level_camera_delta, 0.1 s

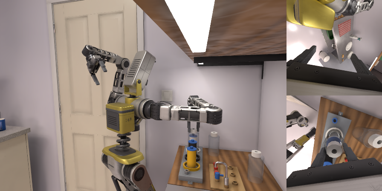R 337 405 1268, 0 100 0, 98 0 22, 54. L -249 27 1130, 45 76 -46, 51 -64 -57, 110. Base. Camera 586, 0 12 99, 100 2 0

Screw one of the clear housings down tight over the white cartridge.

R500500500500442500500 L500500500 B500500500
